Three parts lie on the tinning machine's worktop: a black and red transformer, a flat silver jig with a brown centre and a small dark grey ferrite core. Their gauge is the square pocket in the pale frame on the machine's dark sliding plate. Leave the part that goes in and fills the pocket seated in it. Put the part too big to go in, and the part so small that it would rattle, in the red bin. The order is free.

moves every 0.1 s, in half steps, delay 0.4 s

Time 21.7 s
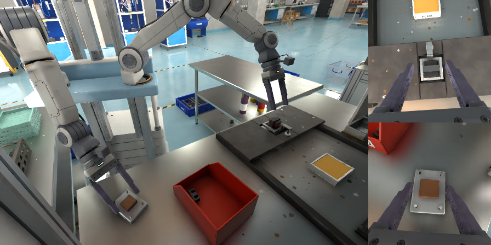C535 R449626328555574461442500418064e392514380 L587596408524587457413500451060e507506443

R500500500500500500490
R500496500500500500490
R500484500500500500490
R500468500
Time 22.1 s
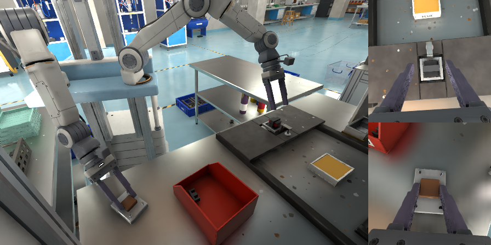C535 R449626328555574461442500418038e392514380 L587596408524587457413500451060e507506443

R500454500
R500452500
R500462500
hold
hold
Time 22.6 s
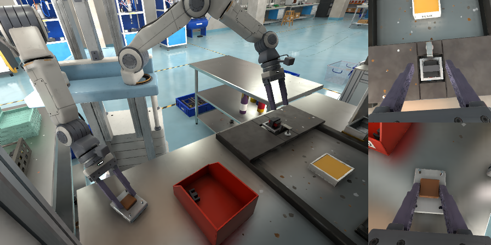C535 R448623328554575462442500418038e391511381 L587596408524587457413500451060e507506443

hold
R500496500
hold
R508486501500502500500
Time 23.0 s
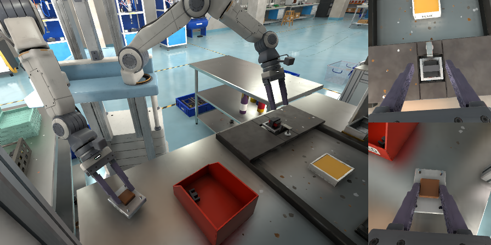C535 R448619328554575462442500418038e390508383 L587596408524587457413500451060e507506443

R526468504502504501500
R552446505502508501500
R574426508504514501500
R591416508504520501500
R604412509502524501500
R612422510502526501500
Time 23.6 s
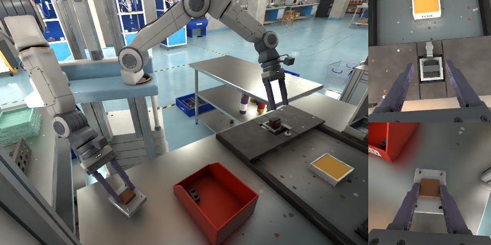C535 R451616328554575461441500419038e391506385 L587596408524587457413500451060e507506443

R619432510500530500500
R625450511498532499500
R630470509496532500500
R630496509494530498500
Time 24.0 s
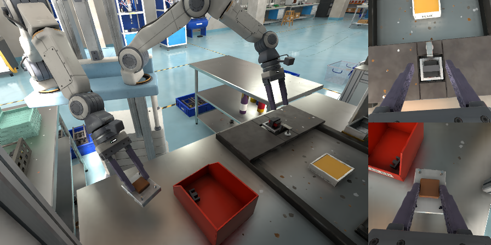C535 R465604329548577457433501426038e397503393 L587596408524587457413500451060e507506443

R623520510493526495500
R600546509494520493500
R566572507
R536590501497506497500
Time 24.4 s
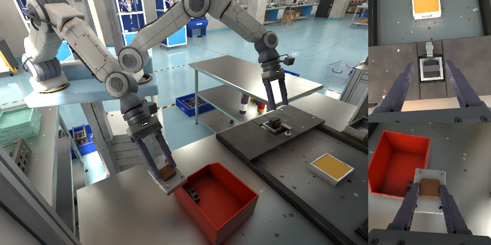C535 R485597331539577450421500438038e409513399 L587596408524587457413500451060e507506443

R515600500
R506594500
R502578501
R500560500
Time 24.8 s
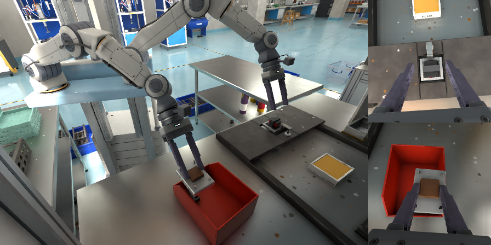C535 R500605333535575444415500447038e418531400 L587596408524587457413500451060e507506443

R500544500
R500532500
R497522501
hold
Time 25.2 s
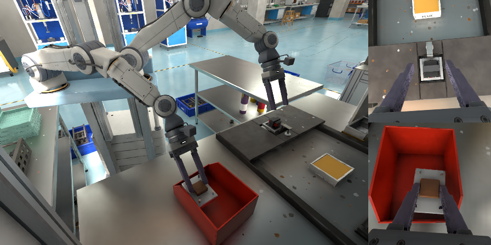C535 R501620333535574443415500448038e420541400 L587596408524587457413500451060e507506443

hold
hold
R497500503
R499480504
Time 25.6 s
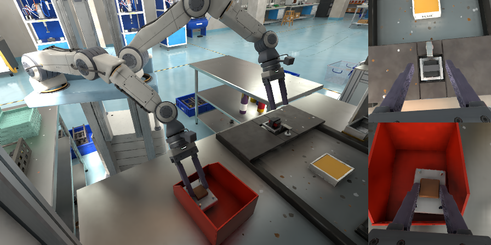C535 R502622332535574442415500448038e420543400 L586596408524587457413500451060e507506443

R511468511503496499500
R529460518503490497500
R548468525502486494500
R557484531502484494500
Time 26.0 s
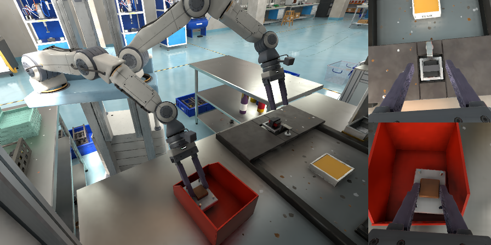C535 R501622333535574443415500448038e420542400 L587596408524587457413500451060e507506443

R547502527501486496500
R534512518501490496500
R518524509501494498500
R509528504
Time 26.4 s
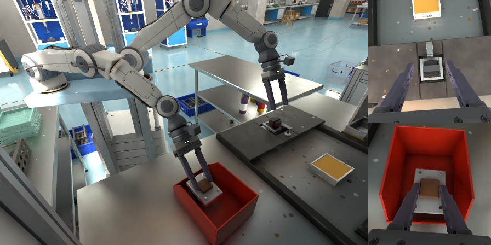C535 R507617336540574446418503443038e421542401 L587596408524587457413500451060e507506443

R503530503
R502528501
R502520501
hold
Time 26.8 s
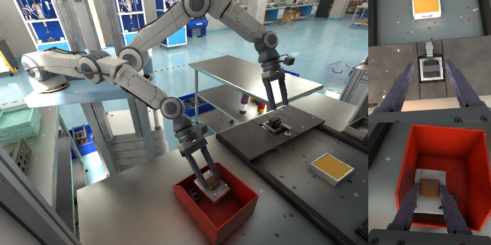C535 R512621338543574449421504439038e422548401 L587596408524587457413500451060e507506443

hold
R500498500
hold
hold
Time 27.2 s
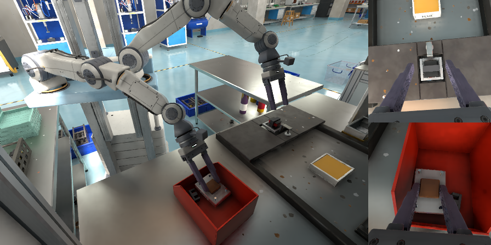C535 R512625338543574449421504439038e422552401 L587596408524587457413500451060e507506443

R500498500500500500510
hold
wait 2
R498488499
R500462500
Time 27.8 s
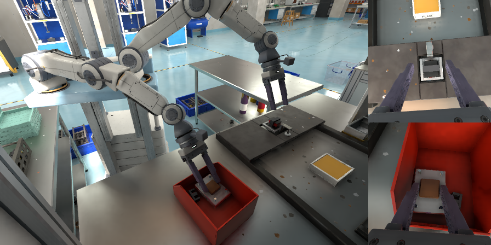C535 R512624338544574449421504439048e422552401 L587596408524587457413500451060e507506443

R500428500
R497398501
R489384506500500500508
R474384516
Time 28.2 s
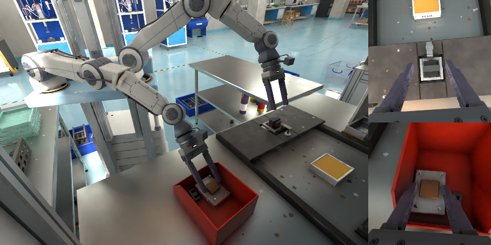C535 R512624338543574449421504439048e422550401 L587596408524587457413500451060e507506443

R456402525500500500515
R438424538
R430448541502500501509
R432464542
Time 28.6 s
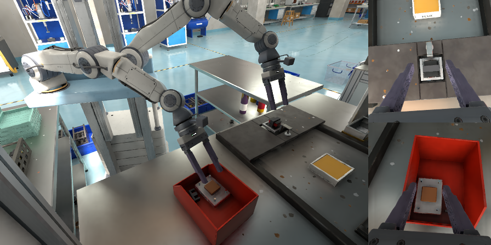C535 R511608339544574449421504439056e420535402 L587596408524587457413500451060e507506443

R446478532
R466490521
hold
R494500504
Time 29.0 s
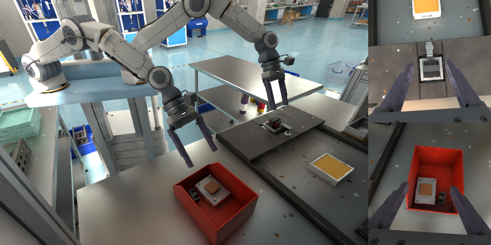C535 R502596344544574449421504439080e414515406 L587596408524587457413500451060e507506443

hold
hold
hold
hold
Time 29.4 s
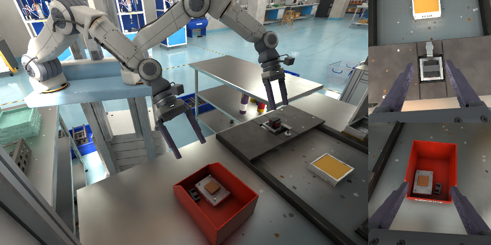C535 R497594347544574449421505439080e411510407 L587596408524587457413500451060e507506443

hold
hold
hold
hold
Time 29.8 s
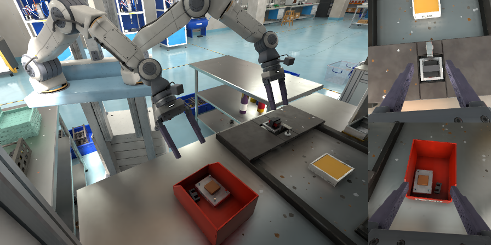C535 R497594348544574449421504439080e411510407 L587596408524587457413500451060e507506443

hold
hold
hold
hold
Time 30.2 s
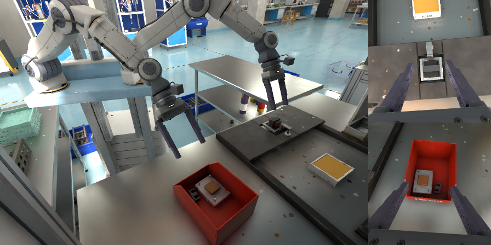C535 R497594347544574449421504439080e411510407 L587596408524587457413500451060e507506443

done
